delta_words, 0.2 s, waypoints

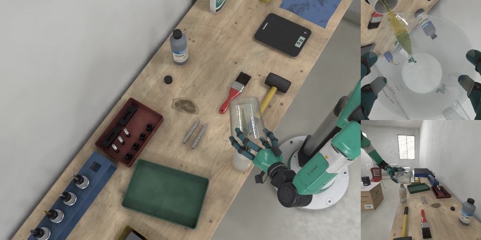R 153 1121 406, -39 36 85, -84 -51 -16, 110, tips 19 -62 147, 18 65 147, -18 59 147, -18 -56 147. Camera 1409, -7 92 39, 100 7 0

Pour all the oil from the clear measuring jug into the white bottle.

R up 1 near 2 tipaway 1 close 15t500530501i501452499m501453495r501543495
